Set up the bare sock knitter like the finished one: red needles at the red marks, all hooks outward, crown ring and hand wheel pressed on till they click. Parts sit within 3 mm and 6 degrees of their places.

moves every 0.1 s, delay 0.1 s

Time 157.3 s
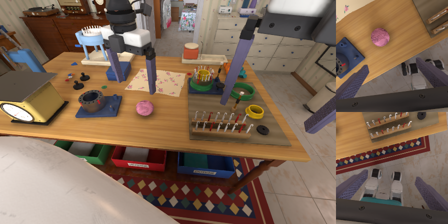C546 R544545294500600500588500452128e596490241 L473569348500600500588500452128e408495311 E529546

hold
R500497500 L500497500
R500490500e500491500 L500490500e500491500
R500482500e500482500 L500482500e500482500
R500477500e500478500 L500477500e500478500
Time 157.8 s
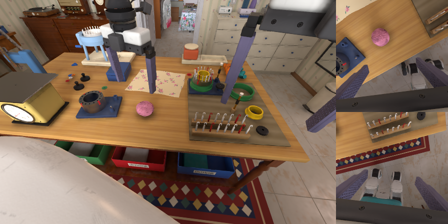C546 R544544294500600500588500452128e596491241 L473568348500600500588500452128e408496311 E529546

R500478500e499479500 L500477500e500478500
R500481500e500480500 L500481500e500480500
R500488500e501484500 L500489500e500484501
hold
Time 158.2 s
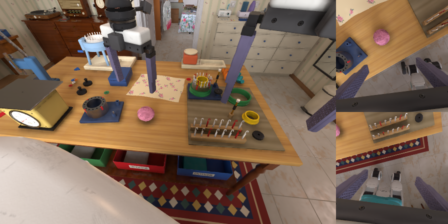C546 R544544294500600500588500452128e596490241 L473568348500600500588500452128e408496311 E529546

hold
L500500500
hold
hold
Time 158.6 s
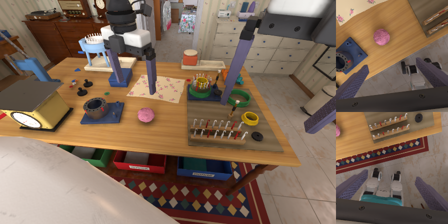C546 R544545294500600500588500452128e596489241 L473569348500600500588500452128e408495311 E529546

B500500498
B500500490
B500500477
L501500500 B500500464
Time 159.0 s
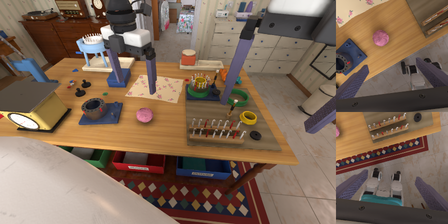C546 R544545294500600500588500452128e596489242 L473569348500600500588500452128e407495310 E529546

B500500453
R501500499 L501500500 B500500444
R501500499 L501500500 B500500436
B500500430
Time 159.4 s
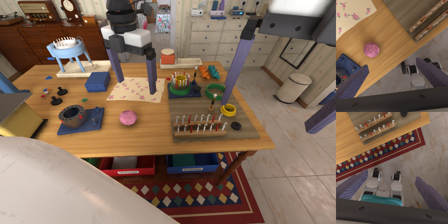C546 R544545294500600500588500452128e596489244 L473569348500600500588500452128e406495309 E529546

B500500426
B500500425
B500500426
B500500429
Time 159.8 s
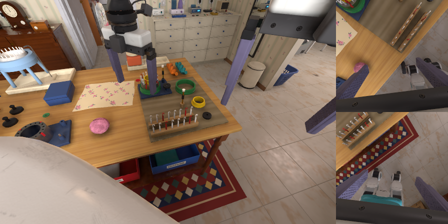C546 R544545294500600500588500452128e596489244 L473569348500600500588500452128e406495309 E529546

B500500434
B500500441
B500500450
B500500460
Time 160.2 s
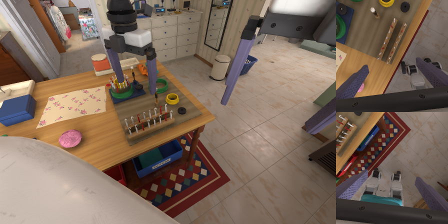C546 R544545294499600500588501452128e596490243 L473569348500600500588500452128e406495310 E529546

B500500472
R499500501 L499500500 B500500485
L498500500 B502500496
B510500504
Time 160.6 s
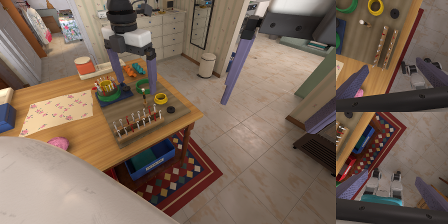C546 R544545294499600500588501452128e596490241 L473569348500600500588500452128e408495311 E529546

B521500509
B532500513
B542501516
B551501519
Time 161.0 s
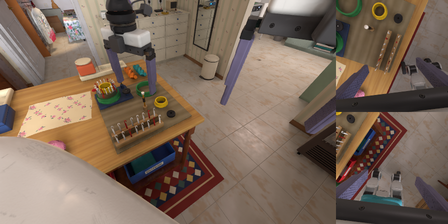C546 R544545294500600500588500452128e595490239 L473569348500600500588500452128e407495310 E529546

B558501521
L500500501 B562501523
R500500501 B564502525
B564502525
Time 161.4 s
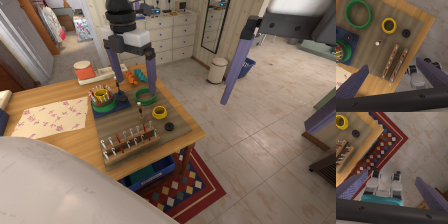C546 R544545294500600500588500452128e596489241 L473569348500600500588500452128e408495311 E529546

B562501524
B558501522
B552501520
B544501517
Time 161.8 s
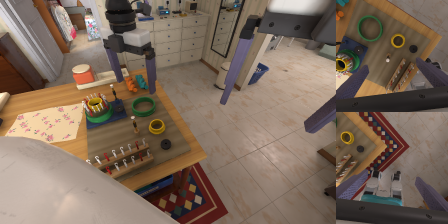C546 R544545294500600500588500452128e595489238 L473568348500600500588500452128e407495309 E529546

R499500499 L500500499 B534501513
B523500509
B512500505
B503500506
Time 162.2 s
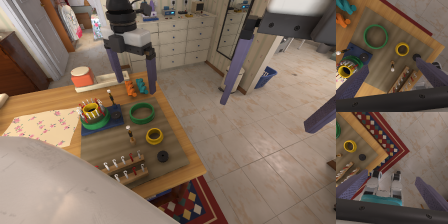C546 R544545294500600500588500452128e596489240 L473569348500600500588500452128e408495310 E529546

B499500516
B499500533
L498500500 B500500548
B501500559
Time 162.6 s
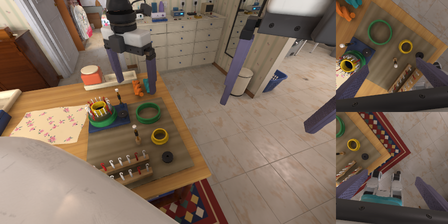C546 R544545294499600500588500452128e597490239 L473568348500600500588500452128e410495313 E529546

R499500500 B501500565
R499500500 L499500500 B501500565
B500500560
B500500550
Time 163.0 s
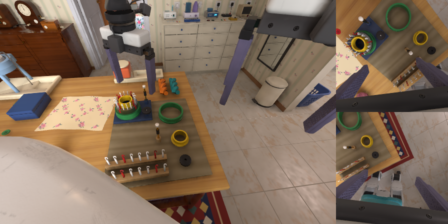C546 R544545294500600500588500452128e597489239 L472569348500600500588500452128e410495313 E529546

B500500536
L502500500 B500500519
R502500500
L502500500
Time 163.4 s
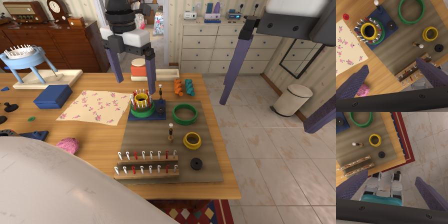C546 R544545294500600500588500452128e596489241 L473569348500600500588500452128e408495311 E529546

R501500499
hold
hold
hold
hold
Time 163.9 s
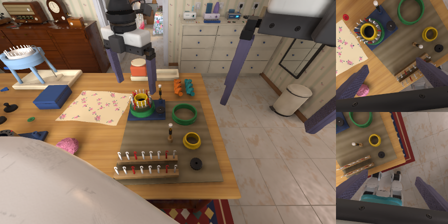C546 R544545294500600500588500452128e596490241 L473569348500600500588500452128e408495311 E529546

E508493
E529474
E554453
E566442
E556451
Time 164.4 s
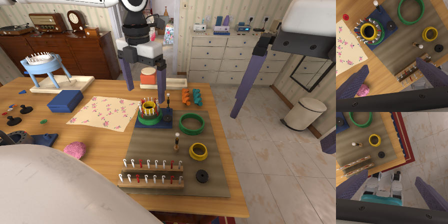C541 R550546288500600500582500443128e597491230 L485570349500600500583500444128e416497319 E535541

hold
hold
hold
hold
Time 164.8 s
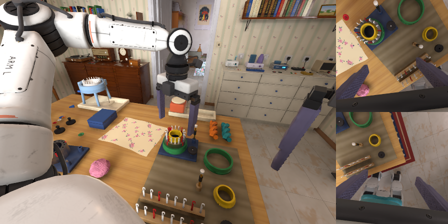C532 R560550276500600500570500429128e595495211 L508574349500600500570500429128e434500332 E545532

hold
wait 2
R509500498
R520500495
R533500490
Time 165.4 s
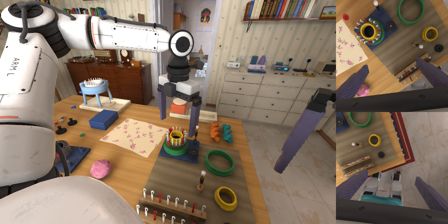C531 R562550275500600500570500428128e596495209 L508574349500600500570500429128e435500332 E546532

R542500485
R550500479e517510469
R554500474e516511465
R554499469e515513463
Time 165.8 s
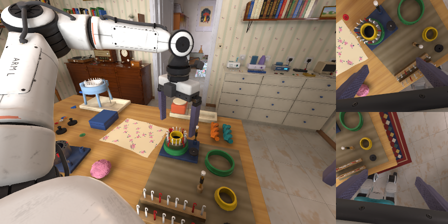C531 R579550269499600500570501428128e602499199 L508574349500600500570500429128e435500332 E546532

R551500466e512514464
R544500467e508511467
R536500470e503505470
R525500477e499499477
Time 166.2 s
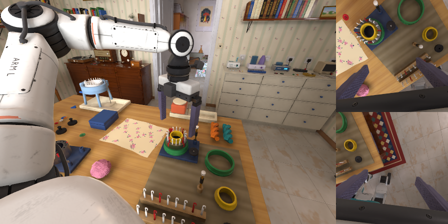C531 R601550255499600501570501428128e608505183 L508574349500600500570500429128e435500332 E546532

R515499485e499499486
R507499493
hold
R500500500
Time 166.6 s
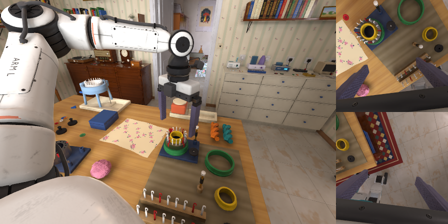C531 R609550247499600500570501428128e608506176 L508574349500600500570500429128e435500332 E546532

hold
hold
L500500501
L498499503500498499500
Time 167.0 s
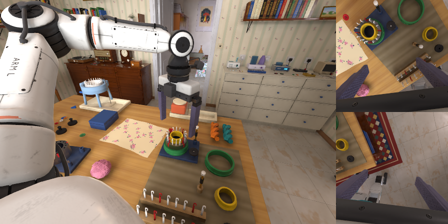C531 R609550247500600500570500428128e608506176 L508574349500600500570500429128e435500332 E546532

L495498506501497498500
L493497510501495497500
L491497513502493497500e488501496
L489497516502492496500e485501494
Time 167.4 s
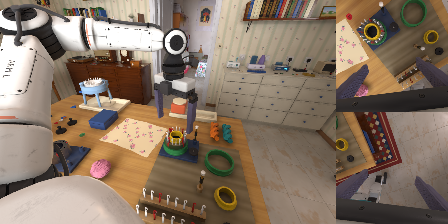C531 R609550247500600500570500428128e608506176 L506573352503600501574498433128e432502332 E546532

L488496517502491495500e481504494
L485497518501490494500e478507494
L484499519501489493500e476510494
L484500520501488492500e475514494
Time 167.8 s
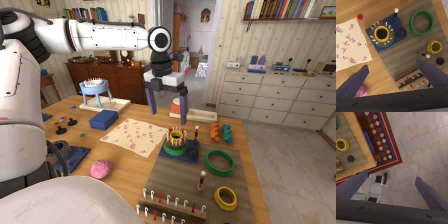C531 R609550247500600500570500428128e608506176 L500572360512599504583493444128e424503329 E546532

L484502520501488492500e475516493
L485504519500487491500e476519494
R500500500 L487507517499488490500e477523495
L491510515498488489500e478526495
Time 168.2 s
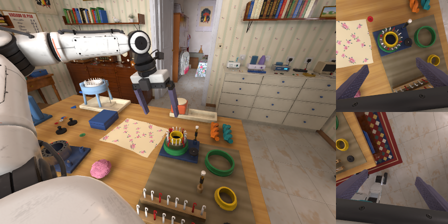C531 R609550247500600500570500428128e608506176 L493573368524597508590481461128e412511327 E546532

L496512513497489489500e482529497
L501514510497490489500e486532499
L506516508497492489500e490535501
L513517505496495489500e494537503
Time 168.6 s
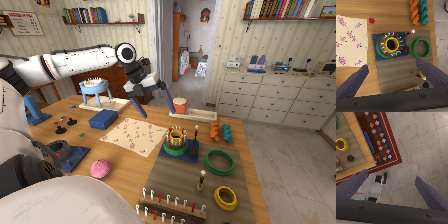C531 R609550247500600500570500428128e608506176 L492578373540591509590463477128e404524325 E546532

L518519503495497490500e501538507
L524520500495500492500e507538510
L528519497496503493500e514538512
L532518494497506495500e521534514
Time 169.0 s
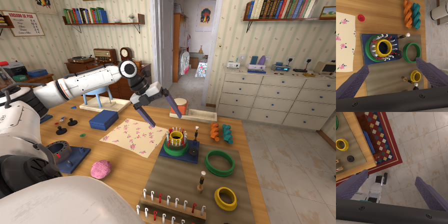C531 R609550247500600500570500428128e608506176 L501588374552585503584449482128e405542328 E546532

L535519489497510498500e530534517
L538518486497512501500e536527518
L538518482498514504500e541521518
L537515479499516506500e545514518
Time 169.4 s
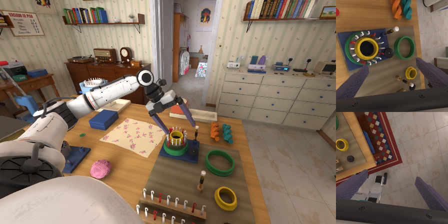C531 R609550247500600500570500428128e608506176 L517595369553584490580447472128e417555335 E546532

L535513476500517509500e548509516
L532509476502517511500e550502514
L529505477503516512500e550494512
L525501479504515512500e548490509
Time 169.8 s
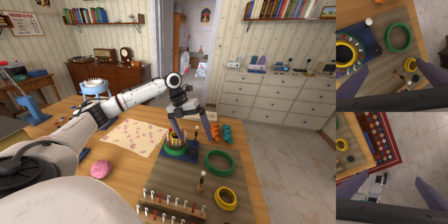C531 R609550247500600500570500428128e608506176 L532600358536591479577458451128e439560342 E546532

L522497482505513512500e545487506
L520493486507511511500e542482504
L519490489508510509500e536481501
L517488492508508508500e532480499
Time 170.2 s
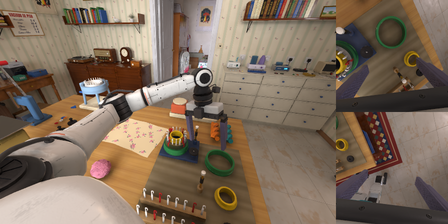C531 R609549247500600500570500428128e608506176 L541598351515597483571477434128e459553345 E546532

L515488494507506507500e527478498
L514488496507504505500e523481497
L512488497506503504500e519482497
L510489498506503503500e516484497
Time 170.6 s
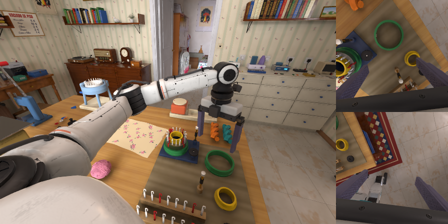C531 R609550247500600500570500428128e608506176 L548594349504600493567492426128e472545345 E546532

L508491499505502502500e512489497
L506493500504501502500e508490497
L503496500
L502497500501501500500
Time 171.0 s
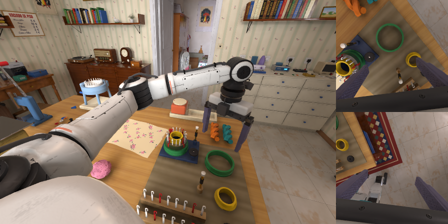C531 R609550247500600500570500428128e608506176 L551590349500600500565500424128e478539343 E546532

hold
hold
hold
L509500501500502500500
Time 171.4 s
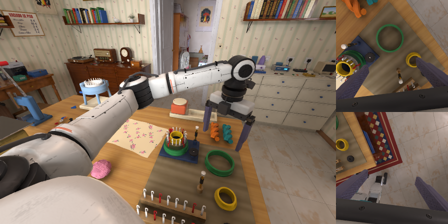C531 R609550247500600500570500428128e608506176 L551589349500600500564500424128e478538343 E546532

L519501503500507500500
L525505504500520500500
L526510504500532500500
L521517503500538500500
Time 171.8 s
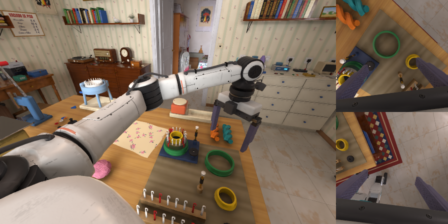C531 R609550247500600500570500428128e608506176 L559591350500600500547500411128e485538340 E546532

L514523502500540500500
Re499500500 L510527501501540499500e507509496
L507528501501540499500e505510498
L505528501500540500500e503512497
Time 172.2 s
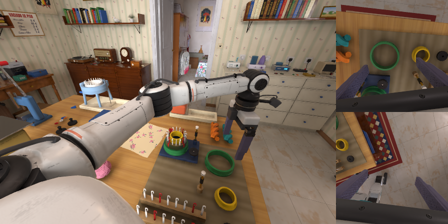C531 R609550247500600500570500428128e608505176 L566601351500600500488500401128e492541337 E546532

L504529501500540500500e503513497
L503530500500540500500e502512498
L502530500500539499500
L502531501500533499500
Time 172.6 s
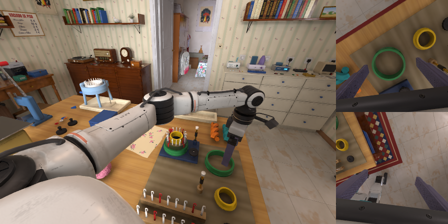C531 R609550247500600500570500428128e608505176 L567614351499600500433499425128e494546336 E546532

L501532501500525500500
L501529500500514500500
L501521500
L500510500
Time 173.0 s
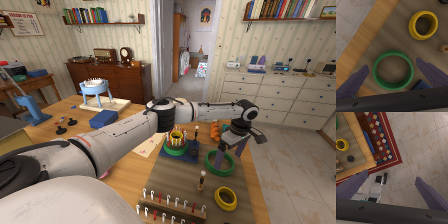C531 R609550247500600500570500428128e608505176 L568626351499600499414499449128e495553334 E546532

hold
L500500500
hold
L500502500
L499510501
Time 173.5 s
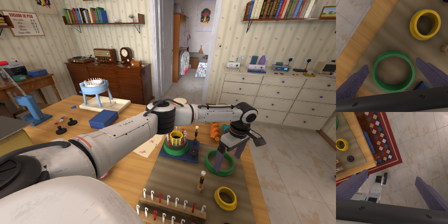C531 R609550247500600500570500428128e608505176 L568628351500600500414500449128e495554334 E546532

L499519502
L500522502
L500519501
L500511500
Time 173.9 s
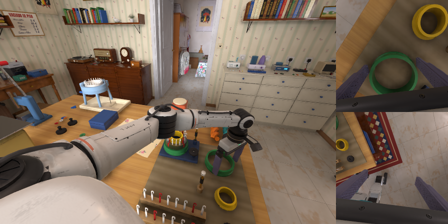C531 R609550247500600500570500428128e608505176 L567636352500600499414499449128e496557333 E546532

hold
hold
L500500500500500500496
hold
hold
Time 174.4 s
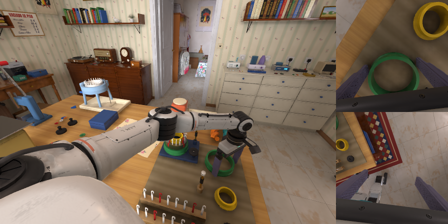C531 R609550247500600500570500428128e608505176 L567638352500600500414500449128e496559332 E546532

L500500500500500500496
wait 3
L500500500500500500506
hold
hold
L500490500
L499478500
L496463501500499500500e492479510
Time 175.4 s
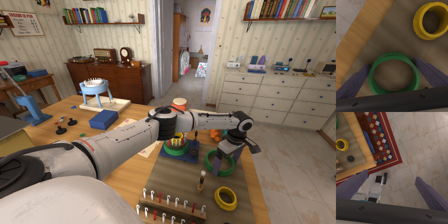C531 R609550247500600500570500428128e608505176 L567637352500600500414500449124e496558332 E546532

L491452501500497500500
L480447503500493500500
L468448504500489500500
L455456505500486501500
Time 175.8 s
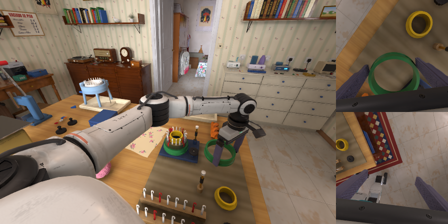C531 R609549247500600500570500428128e607505176 L563617352500600500417501445124e489548338 E546532

L446466507499484501500
L440478508499482501500e442492513
L436487508499481501500e438495508
L434495507499481501500e437497503
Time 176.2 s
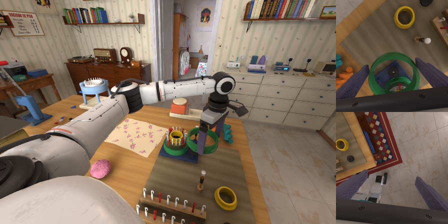C531 R609549247500600500570500428128e608505176 L541602355501600501432501427124e466543346 E546532

L434499507499481501500
L434501508499481501500
L435500508499481501500
L434501508500481501500
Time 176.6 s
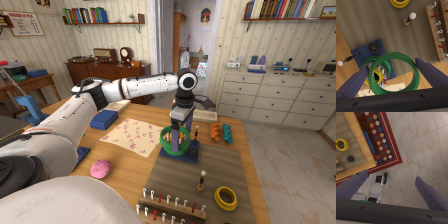C531 R609550247500600500570500428128e608505176 L512600358501600500456500410124e438543345 E546532

L434501508500481501500
L435501507500481501500
L435500507499481501500
L435501508499481501500
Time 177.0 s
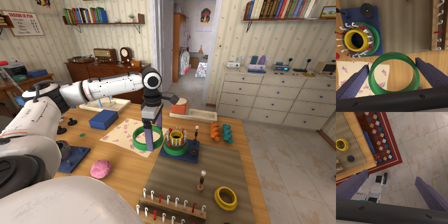C531 R609550247500600500570500428128e608505176 L483601362500600500484500401124e413542334 E546532

L436501508500481500500
L436501508500482500500
L435502508500482501500e471496466
L435503508500481501500e475499466
